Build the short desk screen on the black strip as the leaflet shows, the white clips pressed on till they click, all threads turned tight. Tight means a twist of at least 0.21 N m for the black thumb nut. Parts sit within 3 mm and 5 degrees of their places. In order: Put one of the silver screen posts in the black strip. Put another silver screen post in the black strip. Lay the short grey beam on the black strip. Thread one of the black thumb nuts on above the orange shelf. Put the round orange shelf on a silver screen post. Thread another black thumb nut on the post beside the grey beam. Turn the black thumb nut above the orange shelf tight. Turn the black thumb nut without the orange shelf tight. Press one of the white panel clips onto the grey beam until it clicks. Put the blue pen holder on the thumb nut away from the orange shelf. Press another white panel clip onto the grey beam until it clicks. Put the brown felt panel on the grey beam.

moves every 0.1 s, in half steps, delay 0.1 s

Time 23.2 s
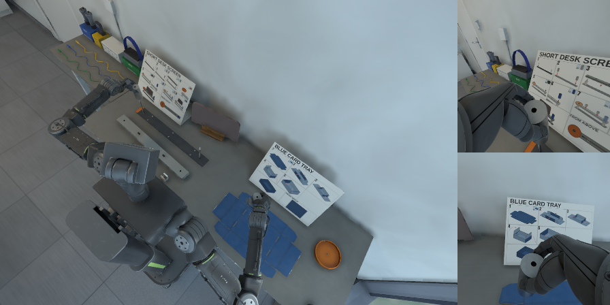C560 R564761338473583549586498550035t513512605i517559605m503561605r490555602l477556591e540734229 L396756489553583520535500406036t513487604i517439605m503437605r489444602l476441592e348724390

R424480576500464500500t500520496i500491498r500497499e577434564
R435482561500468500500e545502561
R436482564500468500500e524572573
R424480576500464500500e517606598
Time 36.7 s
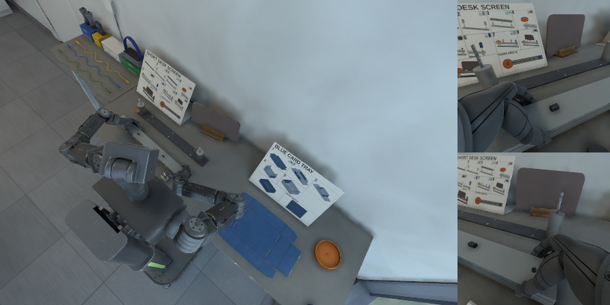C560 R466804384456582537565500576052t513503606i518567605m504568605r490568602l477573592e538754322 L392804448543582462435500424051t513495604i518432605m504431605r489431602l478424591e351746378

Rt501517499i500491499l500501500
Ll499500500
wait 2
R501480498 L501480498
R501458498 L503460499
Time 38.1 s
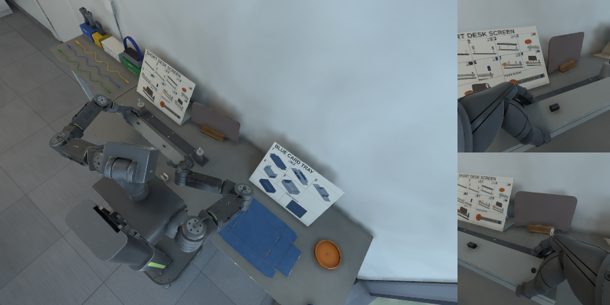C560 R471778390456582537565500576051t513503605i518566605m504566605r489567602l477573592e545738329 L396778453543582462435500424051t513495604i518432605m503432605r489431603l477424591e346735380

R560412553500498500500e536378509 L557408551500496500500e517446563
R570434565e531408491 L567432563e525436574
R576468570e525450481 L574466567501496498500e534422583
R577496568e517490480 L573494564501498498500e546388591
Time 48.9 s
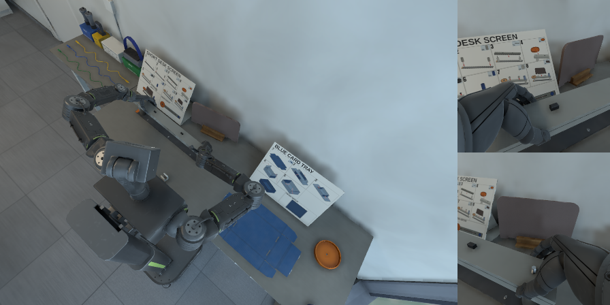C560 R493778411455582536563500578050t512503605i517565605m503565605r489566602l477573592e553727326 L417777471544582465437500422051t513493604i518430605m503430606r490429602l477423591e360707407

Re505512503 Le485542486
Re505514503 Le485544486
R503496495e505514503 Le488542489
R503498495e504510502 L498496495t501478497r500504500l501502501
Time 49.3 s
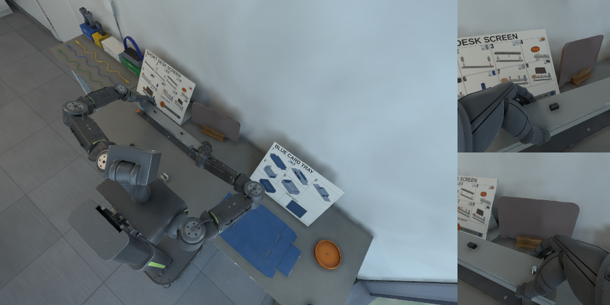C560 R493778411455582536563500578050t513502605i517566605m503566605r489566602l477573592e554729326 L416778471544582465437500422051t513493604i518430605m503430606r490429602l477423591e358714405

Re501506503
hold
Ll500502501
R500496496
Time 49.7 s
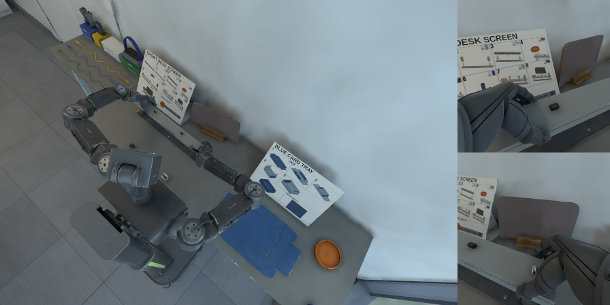C560 R493778410455582536562500578050t512502605i517566605m503566605r489566602l477573592e554730327 L416778471544582464437500422051t513493604i518430605m503430606r490429602l478422591e356718404

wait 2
R500502496 L496502494
R500506496 L496506494
R500510496 L496512494
R500512496 L496514494497498501500
R500512496498502499500 L498514495
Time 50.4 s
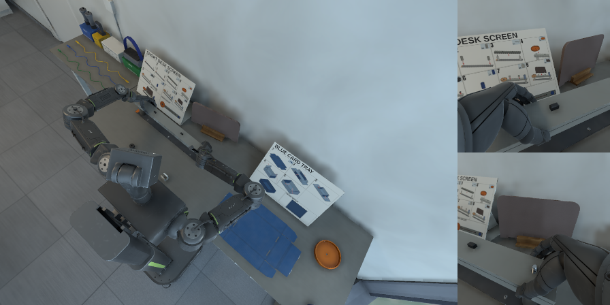C560 R492779411455582536562500578051t512502605i517566605m503566605r489566602l477573592e554731327 L416779471544582465437500422051t513493604i518430605m503430606r490429602l478422591e357718404

R500512496 L498514495
hold
R500502496500500500500 L496504496
hold
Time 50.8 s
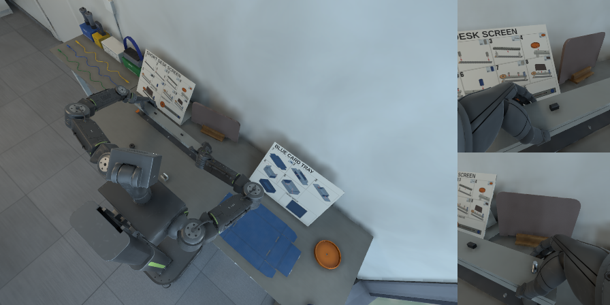C560 R492781411455582536563500578051t512502605i517566605m503566605r489566602l477573592e553733327 L416781471544582464437500422051t513493604i518430605m503430606r490429602l478422590e358717405

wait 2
R500500496t500511500i500496499m500496499r500498500 L498500495t500489499i499506499m500504499r500502500l500501500
Rt499500500i499500500m500499500r500499500 Lt499500500i499500500m500501500r500501500l499500500
Rt500499500i500501500m500501500r500501500l500501500 Lt500501500i500499500m500499500r500499500l500499500
R503496495t500498500i500501500m500501500r500502500l500502499 L496500494t500501500i500498500m500498500r500498500l500498499
R510482489t500498500i500502500m500502500r500503500l500503499 Lt500501500i501498500m500498500r500497500l500498499
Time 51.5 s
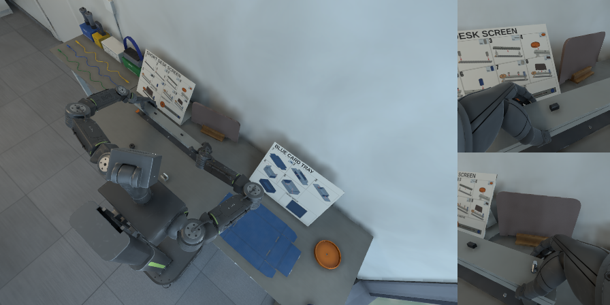C560 R493782410455582536563500578054t513501605i517567605m504567605r489567602l477574592e553733327 L416781471544582464437500422054t513496604i517429605m503429606r490429603l478421590e358717406

R518464482t500498500i500503500m500503500r500503500l500503499 L497496496t500502500i500498500m500497500r500497500l500498499
R531440473t500492499i500512500m500513500r500512500l499509497e529456470 L494478499t500507500i500492500m500491500r500492500l499494497
R540426466t500491498i500515500m500515500r500515500l499509496e533448461 L488454505t500510500i500488500m500488499r500489500l499491495
R539428468t500494499i500512500m500512500r500512500l500507497e531446462 L478426513m500491499l499493496
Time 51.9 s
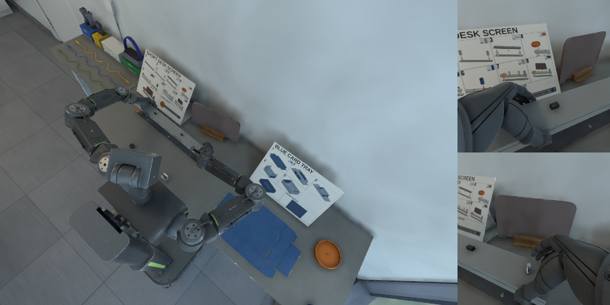C560 R495777408455582536563501578063t513497605i517573605m503573605r489573603l477577591e556730324 L416781471544582464438499422061t513498604i518425605m503424606r490424603l477417588e358717405

R530444472t500499500 L469414522i500496500l499498499
R518466482t500502501 L463426528m500499500l500502501
Rt500503501 L461454527l500503502
L474478520l500503502
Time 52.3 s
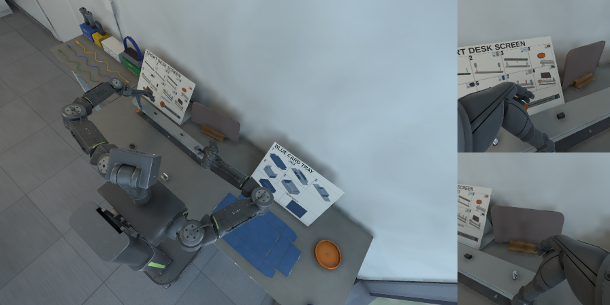C560 R501767404455582536563500578080t512492604i517585605m503584605r489584603l477584588e560722318 L411769475544582464438499422079t513506604i518415605m503415605r490415603l476412585e357717404

R501498498 Ll500503502
Ll500502501
hold
hold
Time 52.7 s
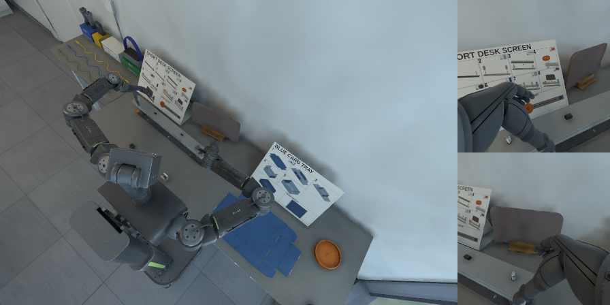C560 R501766404455582536563501578078t513494604i517585605m503584605r489584603l477584588e561722318 L408766478544582464438499422079t513507604i518415606m503415605r490415603l477416588e358715405

hold
L500498496
L498496495
L499496493
hold
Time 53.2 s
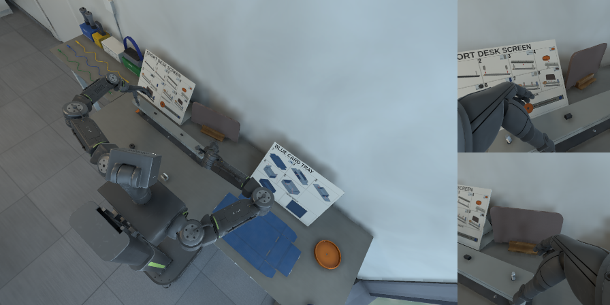C560 R501766404455582536563501578078t513494605i517585605m503584605r489584603l477584588e561722318 L408766478544582464438499422079t513507604i518415606m503415605r490415603l477417588e358715405

hold
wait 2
Lr500501500
Lt500501499i501498499m501499500r500517499l500505502
Lt500503499i501496499m501497500r501539487l503529502
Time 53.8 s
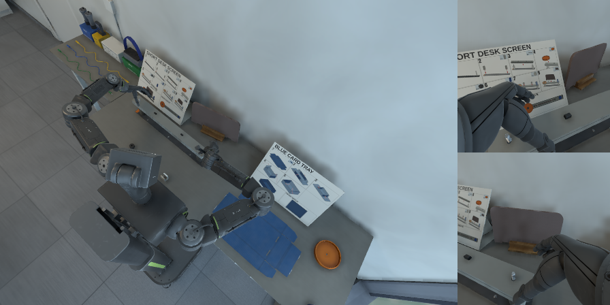C560 R501766404455582536563501578078t513494605i517585605m503584605r489584603l477584588e561722318 L408766478544582464438499422079t513506604i518415606m503415605r490416603l477417589e358715405

Lt500504499i502496499m502496500r502545466l505547485
Lr501531457l504540464
Lm501498500r501512468l501518461
Ll501502478
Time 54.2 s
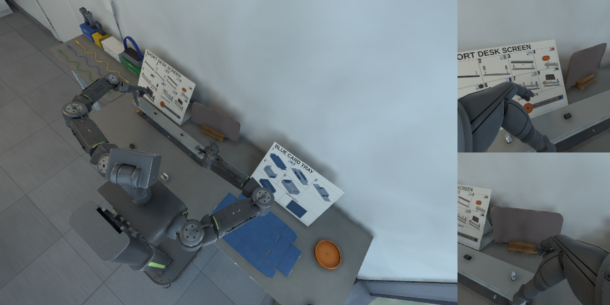C560 R501766404455582536563501578078t513494605i517585605m503584605r489584603l477584588e561722318 L408766478544582464438499422081t513510603i520411604m505411605r491465570l482465574e358715405

Ll501500494
R503498495t500502500i500497500m500497500r500498500l500498501 L499498493t500493501i500503501m500503500r500500499l501500497
R516498481499502497500t500508500i500492500m500491500r500493500l500493503 L495498475504504504500t500487501i500508501m500509500l500500498
R535498466497504496500t500511500i500489500m500488500r500489500l500490504 L489498452509508509500t500486501i500512501m500512500e461558453
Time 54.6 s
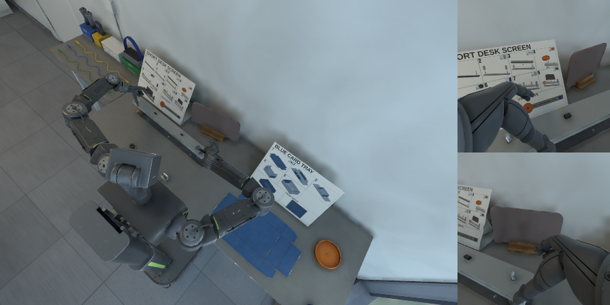C560 R501766403455582536563501578074t513495605i517582606m503583605r489583603l477583588e561722318 L408766477544582464438499422081t513506604i520413605m505412605r491467556l482468551e358715405

R560498443496506494500t500510500i500489500m500488500r500489500l500491503 L481500418517512515500t500494500i500511500m500512500e441598421
R580498426496508491500t500510500i500489500m500488500r500489500l500490501 L475502395523514521500t500496500i500503500m500505500e441614400
R594498413495510488500t500510500i500489500m500488500r500489500l500488500 L467512380529514526500i500503500m500504500e444604384
R601498408495512488500t500510500i500494500m500495500r500493500 L462520375530514529500
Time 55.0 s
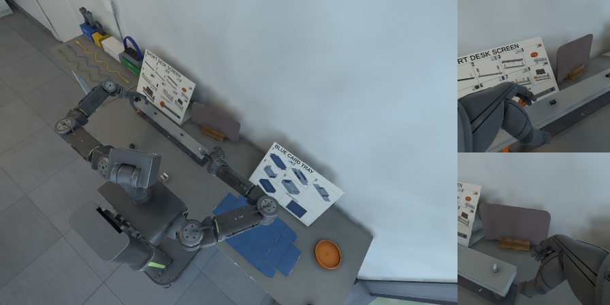C560 R511766394460584536566499575046t513508605i517568606m503567605r489569603l477569592e565720308 L404767465535589470433501426059t513496604i520424606m505424605r491467556l482467551e349729394

R602498406493512487500t500508500i500495500m500496500r500495499l500496500e523480379 L462536375528514528500
R602500406493512487500t500503499i500496499r500497499e513480377 L465550379527514527500
R601500408493512487500i500498500 L468566383525514526500
R603500409493512487500t500503500i500498500r500499500 L468574390523514525500e493548377
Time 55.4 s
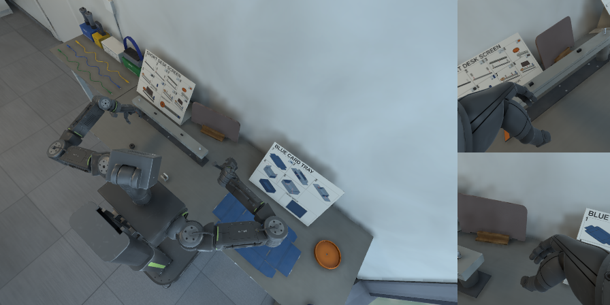C560 R529766379468588535571497571031t513517604i517561605m503561605r489562602l477563592e569717288 L398774445518597484427502431056t513495604i520426606m505426605r491467556l482467551e342743373

R603500407493512487500t501512498i500494499m500498499 L472580396520514523500e505554379
R602498406493510487500t500501500i500499500m500499500 L476578407519514521500e514548388
R602498406493512487500i500502500 L481566423514510516500e521544405
R601498408493512487500m500501501 L486550444512508513500e525540425
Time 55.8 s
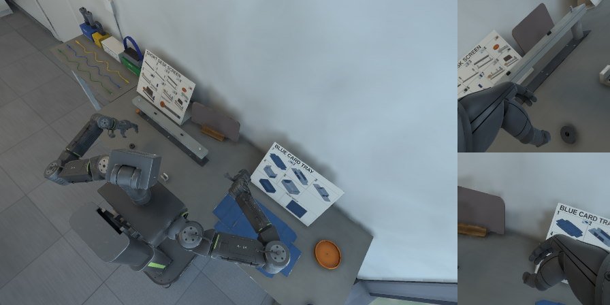C560 R544766365476591534574495567022t513523604i517557605m504560605r489561602l477563592e567716266 L393786430505600495423501436056t513495604i520426606m505426605r491467556l482467551e342751352

R601500408493512487500 L492530467e520530456
R603500409493512487500 L497514485e512516481
R602500410493512487500
R602498410493512487500
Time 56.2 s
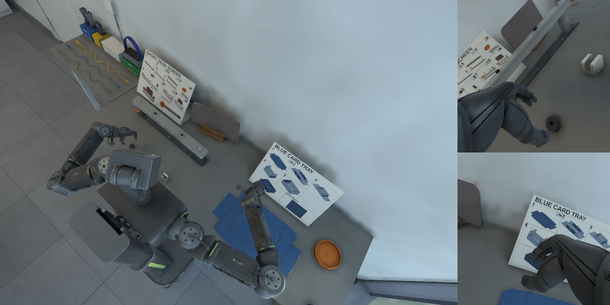C560 R564766348486594531579492561030t513518604i517561605m503561606r489561602l477563592e560717247 L391793423500600500421500439056t513495604i520426606m505426605r491467556l482467551e345757342

R600498409493512487500
R601500408493512487500
R601500408493512487500
R603500409493512487500
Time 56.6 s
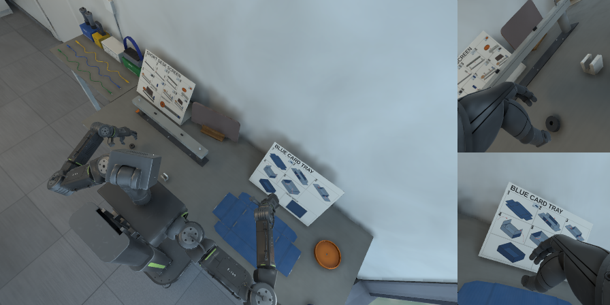C560 R581766333494596529582488556030t513518604i517561605m503561606r489561602l477563592e552718234 L391793423500600500421500439056t513495604i520426606m505426605r491467556l482467551e345757342

R601500408494512486500e463508463
R602498410494512486500e469508469
R600498409494512486500e474508476
R600500409493512487500e483504485
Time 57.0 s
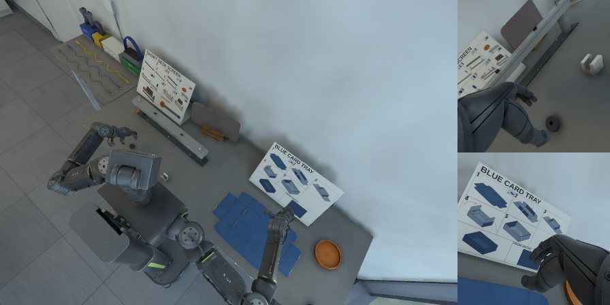C560 R599766317503597525584484551030t513518604i517561605m503561606r489561602l477563592e546719227 L391793423500600500421500439056t513495604i520426606m505426605r491467556l482467551e345757342

R601500408493512487500
R603500409493512487500
R602498410493512487500
R602498410493512487500
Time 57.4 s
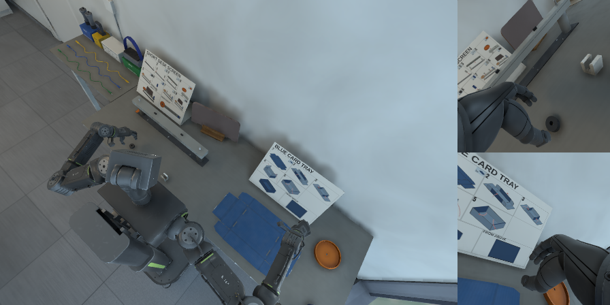C560 R617766302511597521586480546030t513518604i517561605m503561606r489561602l477563592e543719225 L391792423500600500421500439056t513495604i520426606m505426605r491467556l482467551e345757342

R602500410494512486500
R602502410494512486500
R601512412494512486500
R596528417493512487500
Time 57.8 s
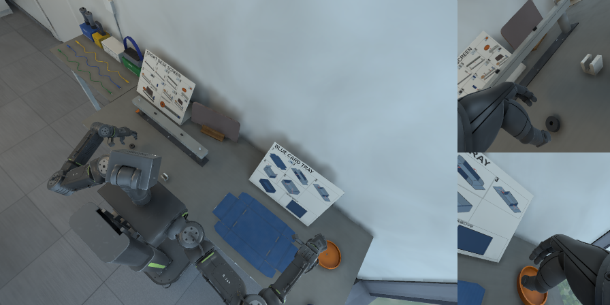C560 R634767286520597517588475541030t513518604i517561605m503561606r489561602l477563592e545718226 L391792423500600500421500439056t513495604i520426606m505426605r491467556l482467551e345757342

R585556426494510490500
R572580438496508491500
R549592457496506494500
R529590474496504494500
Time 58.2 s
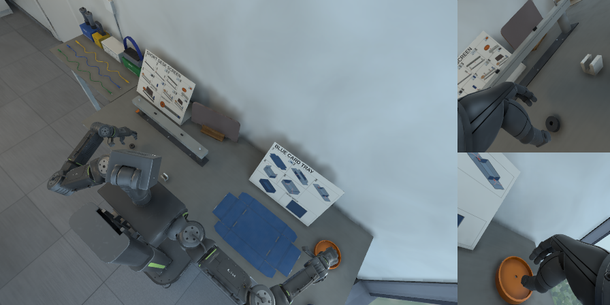C560 R648776274525596513588472537030t513518604i517561605m503561606r489561602l477563592e550718232 L391792423500600500421500439056t513495604i520426606m505426605r491467556l482467551e345757342

R515584488
R508572493
R504560496
R502540496e514512521 Le500500500
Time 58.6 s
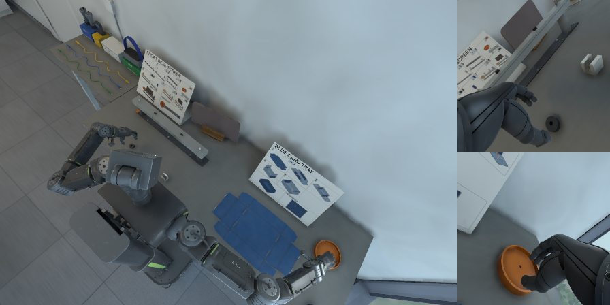C560 R651790272527596512588470537030t513518604i517561605m503561606r489561602l477563592e556720239 L391792423500600500421500439056t513495604i520426606m505426605r491467556l482467551e345757342

hold
R499506497501502498500
R497502501
hold
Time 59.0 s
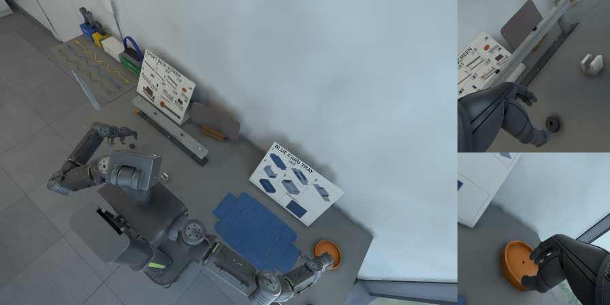C560 R651794271528595512588470536030t513518604i517561605m503561606r489561602l477563592e557722242 L391792423500600500421499439056t513495604i520426606m505426605r491467556l482467551e345757342

R497498501500500500500
hold
hold
hold
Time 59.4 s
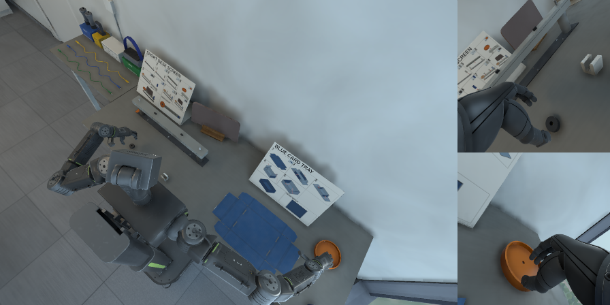C560 R651794271528595512588470536030t513518604i517561605m503561606r489561602l477563592e557722242 L391792423500600500421500439056t513495604i520426606m505426605r491467556l482467551e345757342

hold
hold
R497498501 L496502503
R496498503 L496504504
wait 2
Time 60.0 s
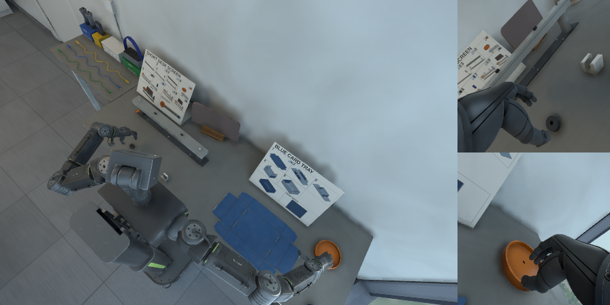C560 R651794272528595512588470536030t513518604i517561605m503561606r489561602l477563592e557722241 L391793423500600500421500439056t513495604i520426606m505426605r491467556l482467551e345757343

hold
R501506503t500501500m500498499l500499500 L498510499t500499500m500501500
R503516504t500504500i500496500m500494499r500496500l500495500 L498520499t500495500i500504500m500505500
R504522502m500495500e503526508 L498528499e504502497
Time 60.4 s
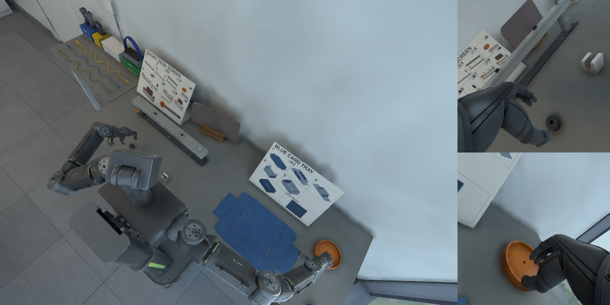C560 R651795272528595512588470536029t513519604i517560605m503560605r489561602l477562592e557722242 L391794423500600500421500439055t513495604i520426606m505427605r491467556l482467551e345757343

R504530500t500504500i500496500m500496500r500496500l500495500e500538509 L500534500t500495500i500504500m500505500e507508495
R504542500501498498500t500503500i500496500m500496500r500496500l500495500 L498546499t500495500i500504500m500505500
R505552498t500503500i500496500m500495500r500496500l500494500 L498556499i500504500m500505500
R505552498t500503500i500495500r500496500l500494500 L498558499t500496500i500505500m500505500
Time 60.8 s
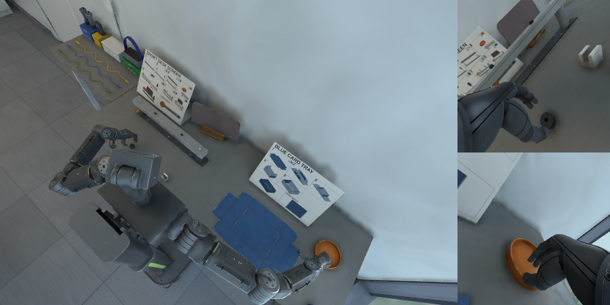C560 R652800273527595512588470537018t513523604i517555605m504553605r489556602l476555592e558727244 L391800423500600500421500439043t513488604i520432606m505434605r491467556l482467551e347758342

R503544499t500503500i500495500m500495500r500496500l500494500 L500550500t500496500i500505500m500505500
R500526500t500503500i500495500m500495500r500496500l500494500 Lt500496500i500506500m500505500
Rt500504500i500495500m500495500r500496500l501494500 L498514499t500496500i500506500m500505500
Rt500504500i500495500m500495500r500495500l501495500 Lt499496500i500506500m500505500
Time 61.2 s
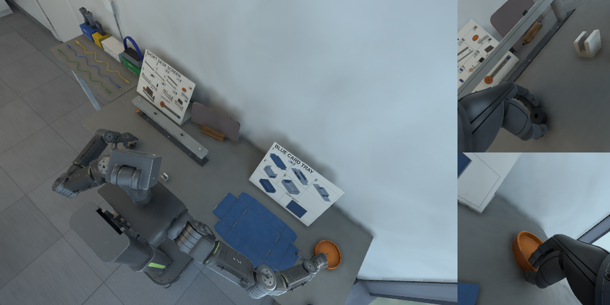C560 R653807272528595512588470537010t513526604i517550605m504548605r489551602l476549592e558736247 L391807423500600500421499439033t513484604i520437606m505439605r491467556l482467551e348761341

R500498500t500504500i500495500m500495500r500495500e496508498 Lt499496500i500506500m500505500
Rt500504500i500495500r500495500 Lt500496500i500506500m500505500
Rt500504500r500495500 Lt500501500i500507500m500500499
Rt500507498i500495498m500498499r500493500l500496500 Lt501490498i499505498m500504498r500499499l500500499
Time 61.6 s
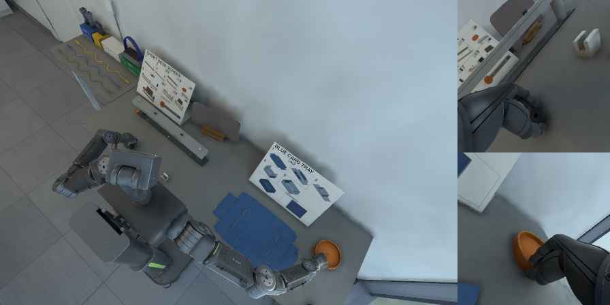C560 R653807272528595512588470537001t513530605i517545606m503543606r489545602l477544592e557737247 L391808423500600500421500439025t512482605i520445606m505444606r491467556l482467551e349761341

Rt502520491i499488494m500494497r501495499 Lt502476493i498510496m500510496r500500498l501500498
Rt504531483i499483491m501491495r501495498 Lt503472491i498511496m499512496r500500497
Rt504532481i499482490r501494497 Li498512496l501500498
Rt504531482i499480490m501490494 Lm499512495r500500498l501500498
